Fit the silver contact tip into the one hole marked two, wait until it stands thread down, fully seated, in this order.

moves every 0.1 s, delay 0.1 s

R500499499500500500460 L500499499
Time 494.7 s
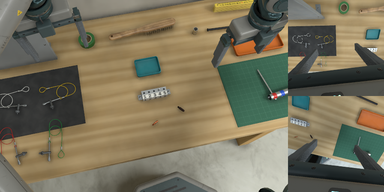C568 R568672347500600500594500534128e643642340 L442664347500600500594500534128e403631280

R494501498500500500460e496498502
R484505496500501500460e489493505
R468512494500502500460e481484508
R452519492500503500460e469477512
R441525491500504500468e461468513
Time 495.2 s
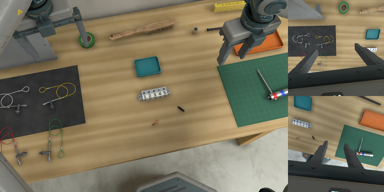C568 R562674347500600500595500533046e641640341 L442664348500600500594500534128e403631280

R435528490500504500500e452474516
R434530490501505501500e446484517
R434533490501505501500 L500499498
R435536490501505501500
R436540490500505501500
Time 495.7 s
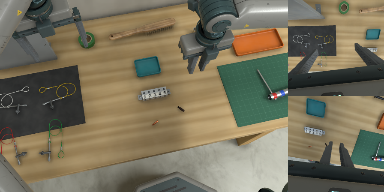C568 R537686344501600500596499527024e623631347 L442664347500600500594500534128e403631280

R441545490500504501500
R447550491500504501500
R459549493
R472543495
R485531497
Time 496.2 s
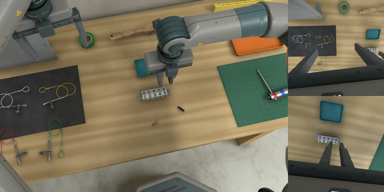C568 R516704341501600500598499522024e601640353 L442665347500600500594500534128e403631280

R493518498
hold
hold
hold
R501499499
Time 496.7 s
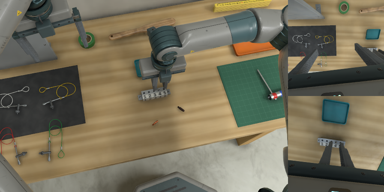C568 R513710340500600500598500521024e597645353 L442664347500600500594500534128e403631280

hold
hold
hold
R501498499
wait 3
R501499499
R501503499
R501508499e499502500
R500513499
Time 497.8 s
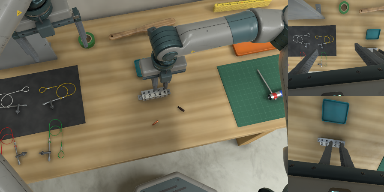C568 R514710340500600500598500521024e597645353 L442664347500600500594500534128e403631280

R500516499
R500516499
R500515499
R501511499
hold
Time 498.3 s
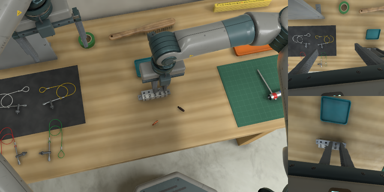C568 R514716340500600500598500521024e597647353 L442664347500600500594500534128e403631280

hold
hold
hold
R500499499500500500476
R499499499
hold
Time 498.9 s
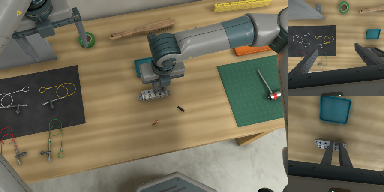C568 R514718340500600500598500521006e597648353 L442664347500600500594500534128e403631280

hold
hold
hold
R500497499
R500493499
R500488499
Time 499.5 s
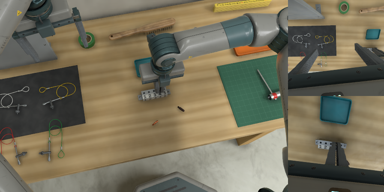C568 R514717340500600500598500521005e597648353 L442665347500600500594500534128e403631280

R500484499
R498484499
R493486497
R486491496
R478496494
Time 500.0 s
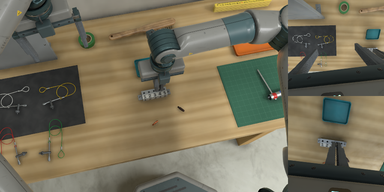C568 R512712340500600500598500521005e596646353 L442664347500600500594500534128e403631280

R477501494
R481504495
R488505497
hold
hold
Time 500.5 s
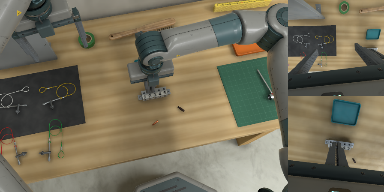C568 R505713338501600500598499521005e588646353 L442665347500600500594500534128e403631280

R500500499
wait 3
R501501499
R501503499
R501505499
R501506499
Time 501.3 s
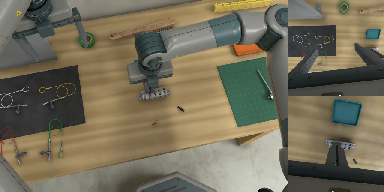C568 R505714338500600500598500521005e588646353 L442664347500600500594500534128e403631280

R501507499
R501507499
R501507499
R501506499
hold
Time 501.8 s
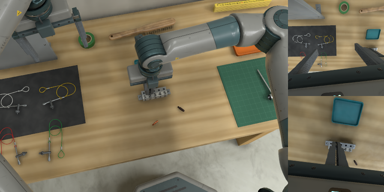C568 R505717338500600500598500521005e588648353 L442664347500600500594500534128e403631280

hold
hold
R501500499500500500525
hold
hold
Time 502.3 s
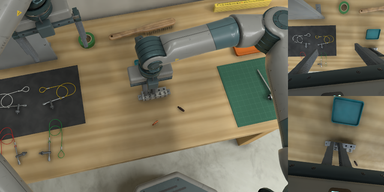C568 R505718338500600500598500521029e588649353 L442665347500600500594500534128e403631280

hold
R501496500
R501492500
R500482500
R500469499
R500456499
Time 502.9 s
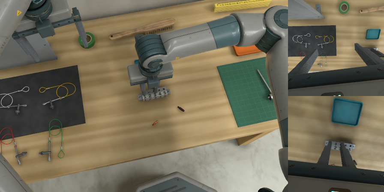C568 R505715338500600500598500521030e588648353 L442665347500600500594500534128e403631280

R500447499
R501446499
R501452499e499472497
R501465498e498477497
R501479499
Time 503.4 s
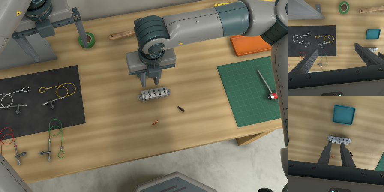C568 R505696338500600500598500521030e588637353 L442664347500600500594500534128e403631280

hold
hold
hold
hold
hold
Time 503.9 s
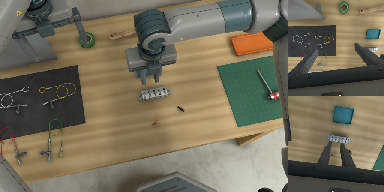C568 R505693338500600500598500521030e588633352 L442665347500600500594500534128e403631280

hold
hold
hold
hold
hold
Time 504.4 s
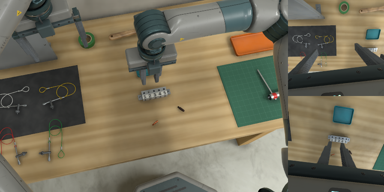C568 R505693338500600500598500521030e588633352 L442665347500600500594500534128e403631280

hold
hold
hold
hold
hold
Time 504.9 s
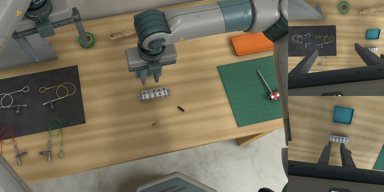C568 R505693338500600500598500521030e588633352 L442665347500600500594500534128e403631280

hold
hold
hold
hold
hold
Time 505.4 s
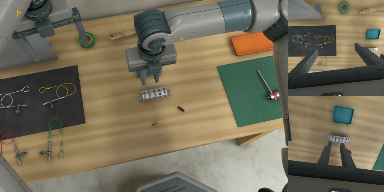C568 R505693338500600500598500521030e588633352 L442665347500600500594500534128e403631280

done
